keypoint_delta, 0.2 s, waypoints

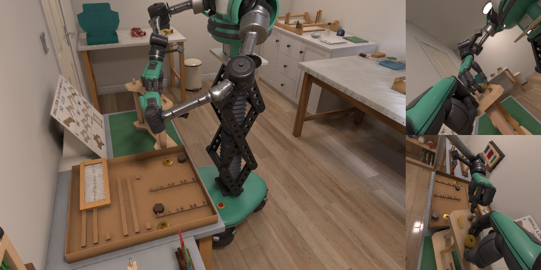R -191 502 1099, 4 100 2, -28 3 -96, 34, tips 15 22 124, 24 71 126, 6 72 125, -10 40 66, -22 39 59. L -190 513 1001, -17 68 71, 17 73 -66, 0, tips 21 -44 81, 17 -48 125, 6 -43 75, -10 -40 66, -23 -39 59. Base. Camera 750, 0 54 84, 100 0 0

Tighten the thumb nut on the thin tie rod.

R499501499498500496501500505t500503500i500496499m500498500r500500500l500500500 L500510501503502499502503500t500500500i503516493m500500500r500500500l500500501 B500500500
